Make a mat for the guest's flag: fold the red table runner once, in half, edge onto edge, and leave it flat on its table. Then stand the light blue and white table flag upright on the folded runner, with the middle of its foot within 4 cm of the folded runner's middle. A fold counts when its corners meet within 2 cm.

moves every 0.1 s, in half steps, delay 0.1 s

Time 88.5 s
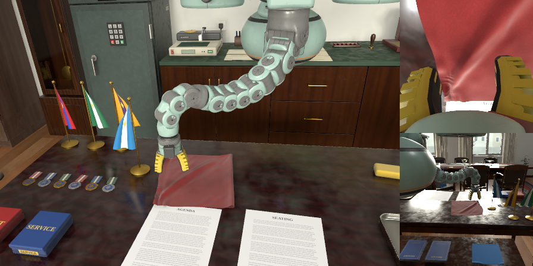C528 R469645465500600500600500508061e505594484

R505516529500460500500
R506520531500460500500
R504520528500462500500
R501520524500466500500
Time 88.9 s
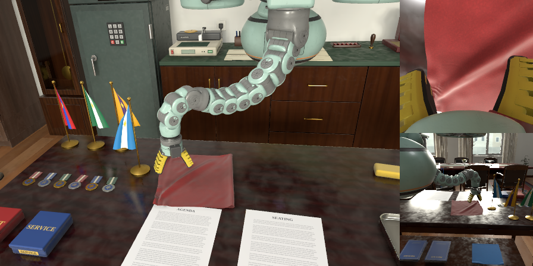C528 R470649471500600500594500535073e506599490

R503528518502476499500
R506534508502486499500
R509534493500490500500
R511526484498490501500
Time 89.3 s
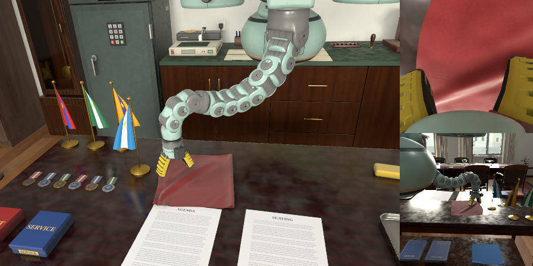C528 R471654475501600501586499551073e507602492

R514514476498488501500
R521504471500484500500
R526500468500482500500
R527500466500480500500
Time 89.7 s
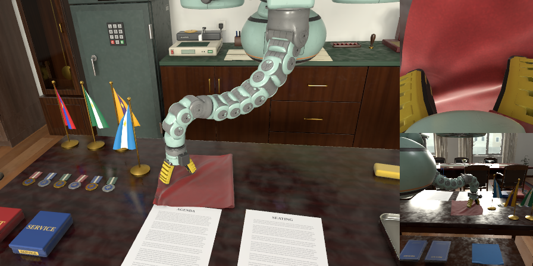C528 R474658470501600500580499560073e510605489

R527500469500480500500
R528500471500482500500
R529500472500482500500
R530502474500482500500
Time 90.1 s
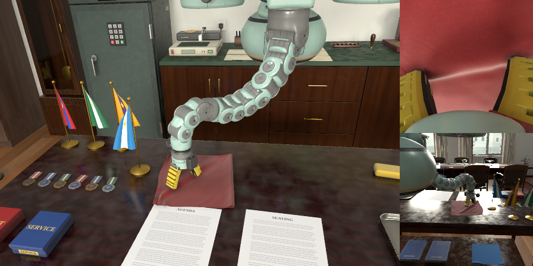C528 R479657464500600500572500569073e513606487

R529500475500482500500
R530500474499480498500
R532500476499480498500
R533500477500482500500
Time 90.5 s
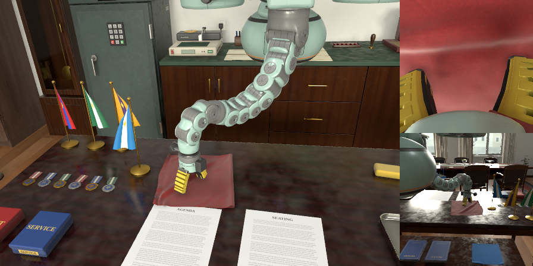C528 R485657459500600500562500578073e516607484

R533500477500482500500
R533500477500482500500
R535500480500482500500
R537502482500480500500
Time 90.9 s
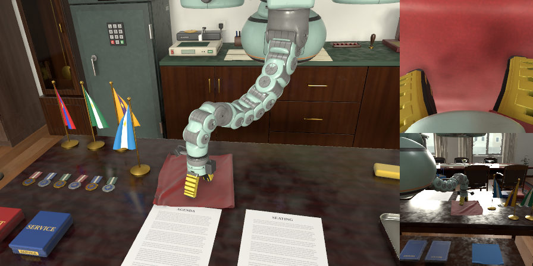C528 R493657453500600500550500586073e521609482

R538500483500480500500
R535498483500482500500
R538494483500482500500e511498501
R537492486500482497500e501490507
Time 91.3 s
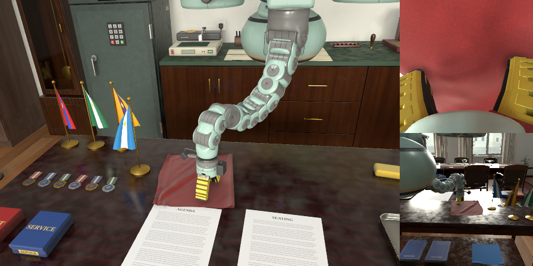C528 R499657450500600500540500592073e525611481

R525476493502486499500e487472513
R512460496e481458515
R505448496500498500500e480448510
R506446498499498498500
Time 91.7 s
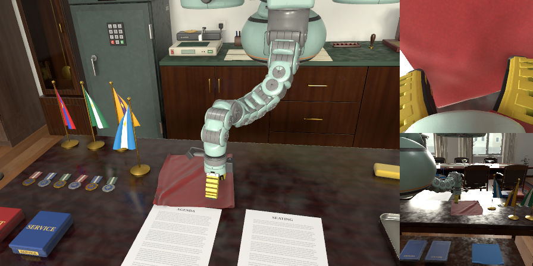C528 R504651448500600500531500595073e522603484

R504454499
R503476500
hold
R500500500
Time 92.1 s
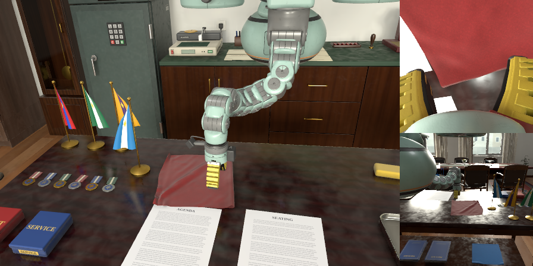C528 R505644448500600500530500595073e521598484

hold
hold
R500496500
R500486500e502478499
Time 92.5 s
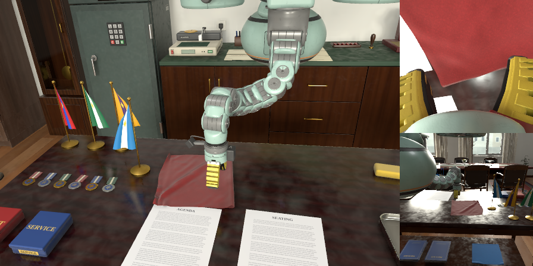C528 R505644448501600500530500595073e521598484

R500470500e501462502
R499456498e503450500
R500448500e500446500
R501440502
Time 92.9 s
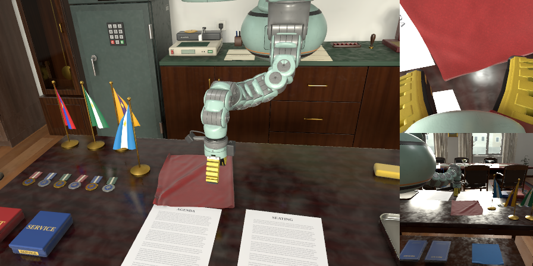C528 R505637448501600500530500595073e521588484

R500456500e500456500
R500478500
hold
hold
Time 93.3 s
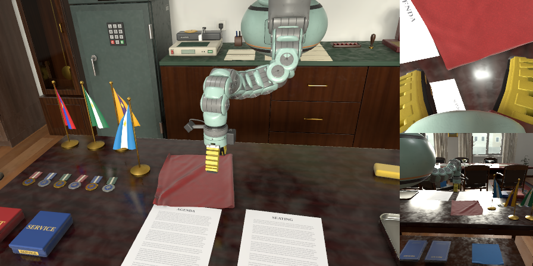C528 R505629448500600500530500595073e521583484

hold
hold
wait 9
R493500511500522500497
R486498521500544500492
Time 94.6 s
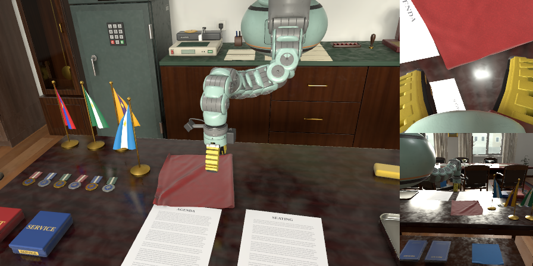C528 R505629448501600500530500595073e521583484

R477498533500568500500
R474498538500580500487
R472500542500588500500
R472498542500590500494
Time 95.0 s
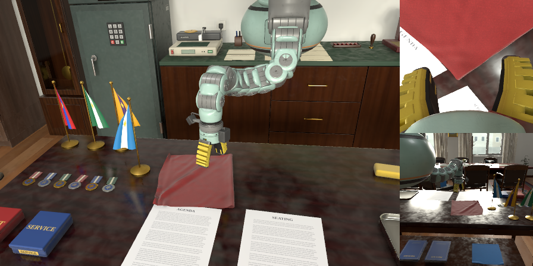C528 R501629454500600500572500570061e518582492

R472496542497590500500
R472496539496590501494
R472498542494590502500
R473498541495590504495
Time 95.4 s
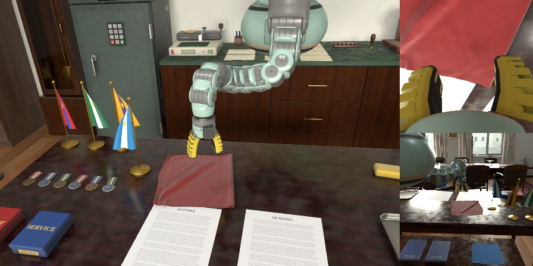C528 R496628462499600498598501522054e516582498

R473496541492590506500
R474494538489588509496
R472496539487588510500
R474496538487588510495
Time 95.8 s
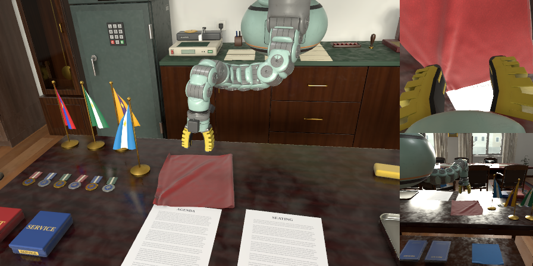C528 R490627471491599495588506454048e514582510

R475494540486588511500
R474492538485588514496
R474492538487588515500e507530522
R474494535485586514497e507532515
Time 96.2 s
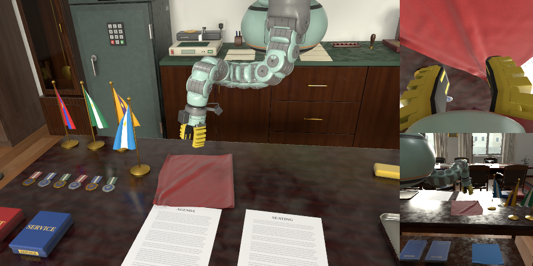C528 R485626479478598495545506411042e515584517

R479492529487572513500e506516511
R484496522492554509500
R491498512496530505500
R496500505
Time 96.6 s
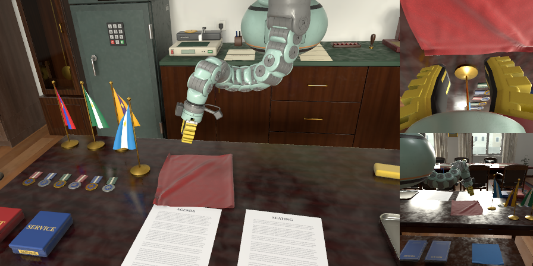C528 R481625485469595500500500400040e516586519

hold
hold
R493508508502484496500
R488518517504466495497
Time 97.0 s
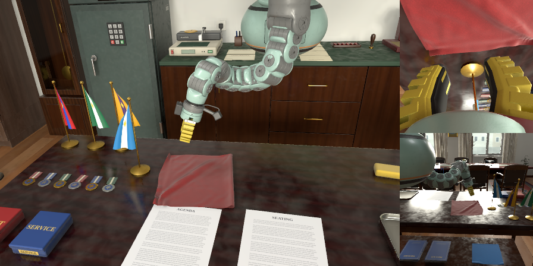C528 R481625485469595501498500400040e516586518

R479528529507448492500
R477532533510438490500e496522518
R473536534511432489500
R473536534510430490495
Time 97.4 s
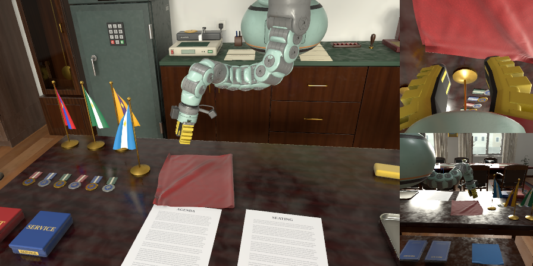C528 R477631491477597495535504407039e515589523

R473536536511430491500
R475534537513430490500
R473532534513430490500
R471532535511430491497
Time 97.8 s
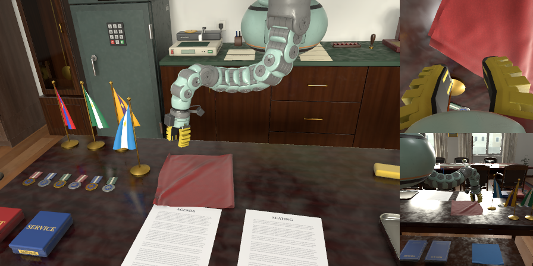C528 R471638498488599494575505434037e512590522

R471534535511432491500
R474534535513434490500
R480528526511444491500
R485518519508456494500
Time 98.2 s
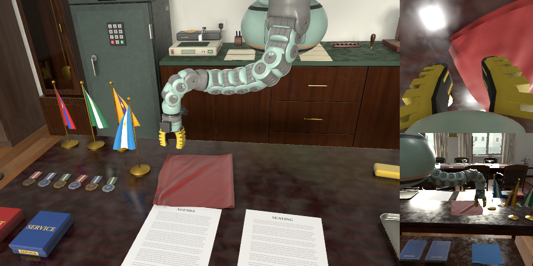C528 R467645505496600496595502470036e508591517

R491510512505476496500
R495502506503490500497
hold
R500500500500500500500
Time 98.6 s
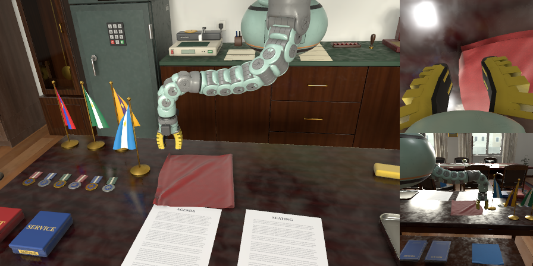C528 R465647507500600500600500490036e505590513

hold
hold
hold
R499514498
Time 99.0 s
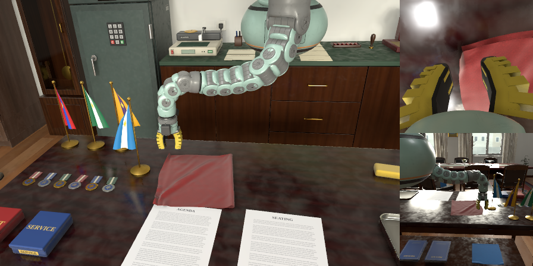C528 R465647507500600500599500490034e505590512

R495528496501502502500
R495534496
R496528498
R497526500
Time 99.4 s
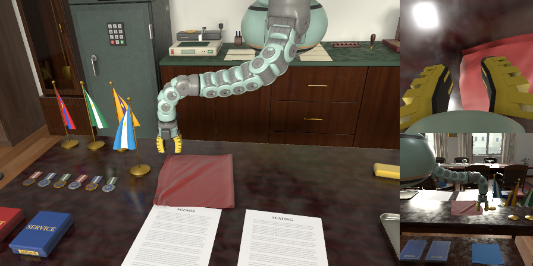C528 R464652507500600500599500489034e504591509

R501524502
R501514502
R500506500
hold
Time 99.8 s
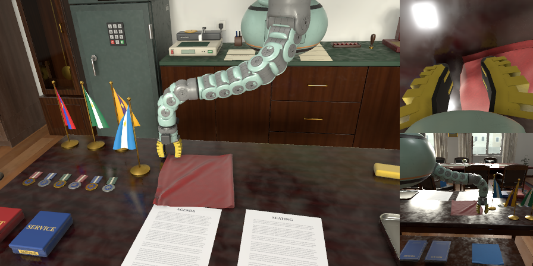C528 R464656507500600500599500489034e503592508

R499500498500500500466
R500500500
hold
hold
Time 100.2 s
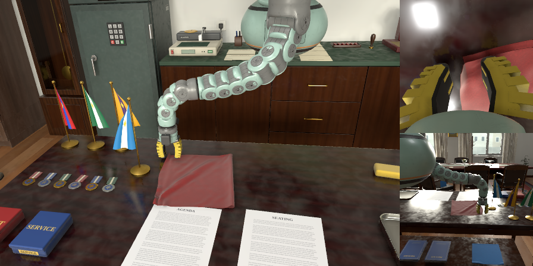C528 R464656507500600500599500489030e503592508

hold
hold
hold
hold
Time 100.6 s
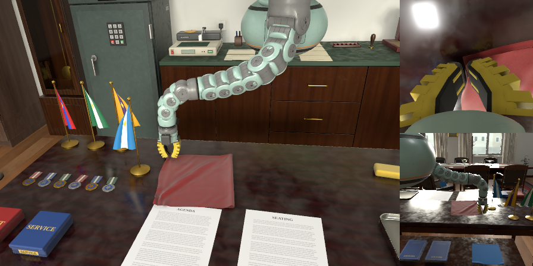C528 R464656507500600500599500489002e503592508

hold
hold
hold
hold
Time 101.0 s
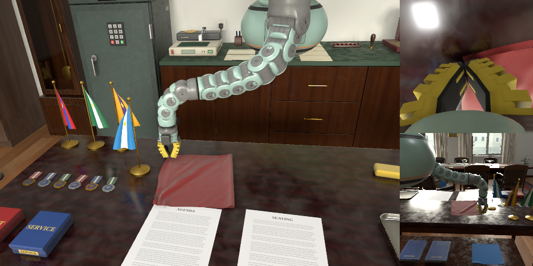C528 R464656507500600500599500489000e503592508

hold
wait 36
R504482495500510500500
R507466489500524500500
R511464484500540500500
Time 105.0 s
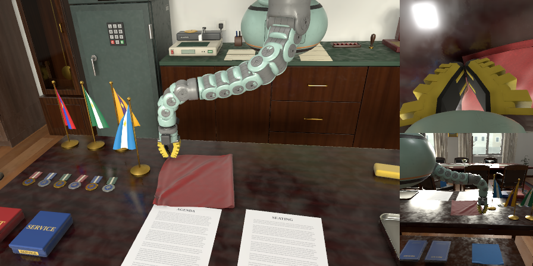C528 R464654506500600500599500485000e504591509

R514472482499550498500
R515480481499558498500
R514488482499560498500e511498501
R515492483500562500500e511510514
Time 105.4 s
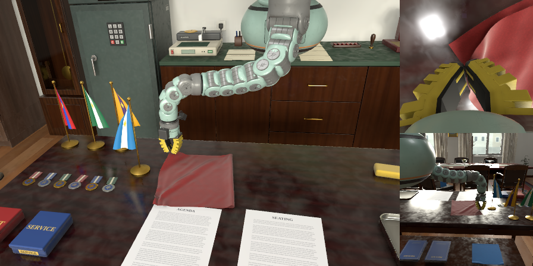C528 R466649503500600500590500456000e506589507

R515496486500562500500e507516519
R517498482499562498500e506508508
R514502482499562498500e508508504
R514504482499562498500e504510502
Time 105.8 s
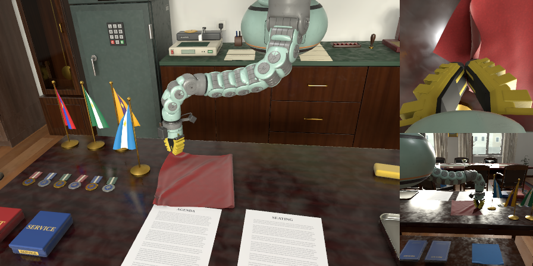C528 R469648500500600500563500422000e509591510

R513506485500562500500
R515510483500562500500
R517514479500560500500
R517522482499554498500
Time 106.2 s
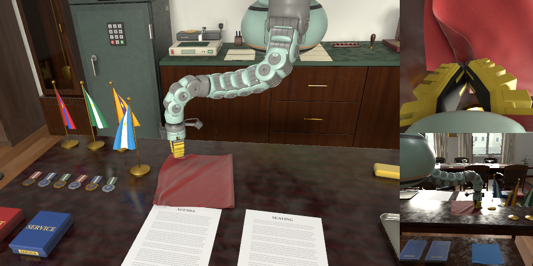C528 R472649496500600500525500403000e510592510

R513526485500544500500
R509528488500530500500
R508526491500520500500
R505516496
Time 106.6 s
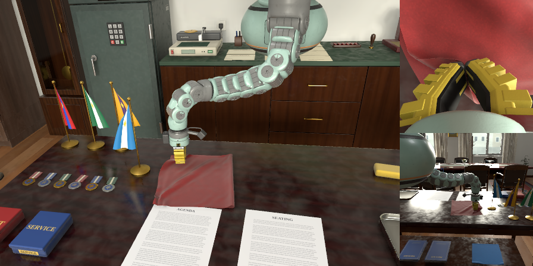C528 R475654493500600500494500400000e512595508

hold
hold
R498500501
hold
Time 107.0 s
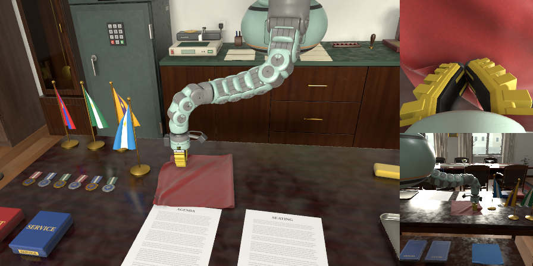C528 R475656492500600500490500401000e512596507

hold
hold
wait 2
R497482502500490500500
R492466509500478500500
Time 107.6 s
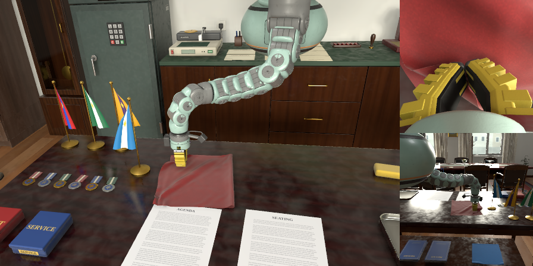C528 R475656492500600500490500401000e512596507

R487462515501462502500
R486472521500450500500
R485482519500440500500
R485488519500438500500
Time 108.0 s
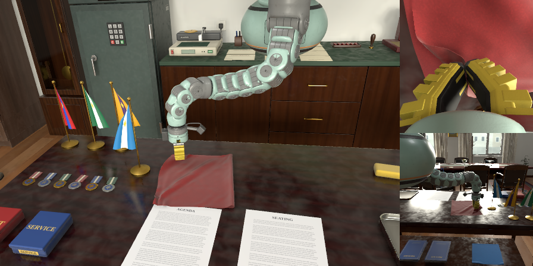C528 R473650495500600500513500401000e511593510

R486494518500438500500
R489496519500440500500
R487500520500438500500
R486500518501438502500
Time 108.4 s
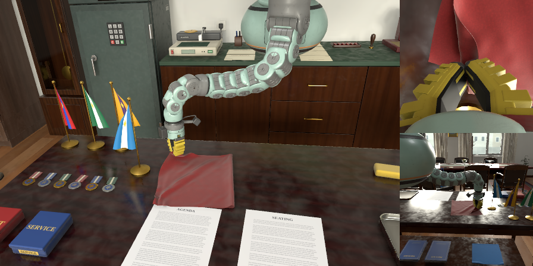C528 R470648499500600500558500418000e509592512

R487502515501438502500
R488506517500438500500
R486512521502438499500
R484516522501440502500
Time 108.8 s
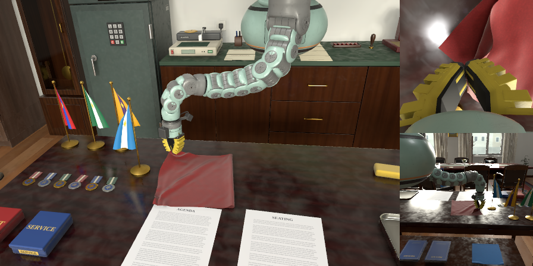C528 R468649502500600500584500446000e507592512

R485520517501446502500
R488524517501456502500
R490528510500470500500
R496528511500480500500
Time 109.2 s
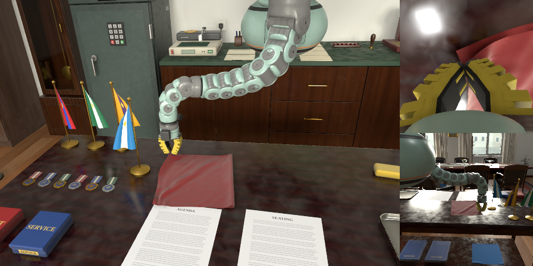C528 R465653506500600500598500480000e505593511

R496516505
hold
R500500500
hold
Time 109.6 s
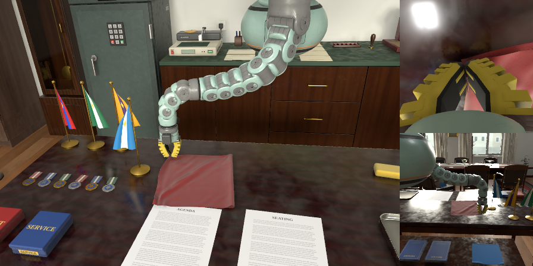C528 R464656508500600500599500489000e504594511

hold
R500498500500500500540
R500496500500500500540
R500498500500500500540
R500496500500500500540
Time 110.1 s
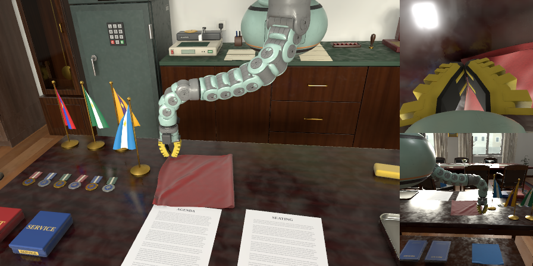C528 R464656508500600500599500489000e504594511

R502480499500500500540
R505462496500500500533
R506454495
R510458497500498497500
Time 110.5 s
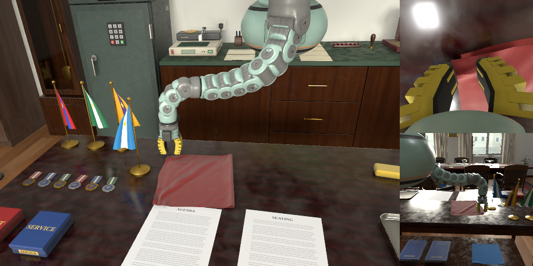C528 R465652507499600500599501489029e505593512

R507474499
hold
R500500500
hold
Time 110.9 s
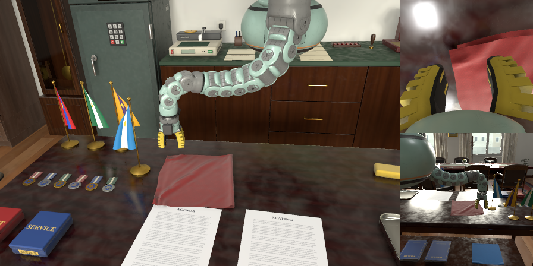C528 R466646507500600500599500490045e506592515

hold
R500496500
R500486500e500484500
R500470500e499468498
